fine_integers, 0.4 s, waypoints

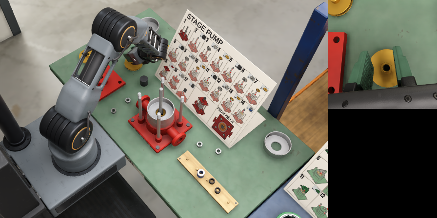R 473 245 58, -12 71 -70, 98 18 0, 33. Base. Camera -99 -590 1254, 36 39 -85, 76 -65 2
47265,24548,5767,-15686,-18812,-6665,3303,0,0,0

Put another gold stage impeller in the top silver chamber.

47375,24310,3098,-15707,-18808,-6681,3303,6,1,0
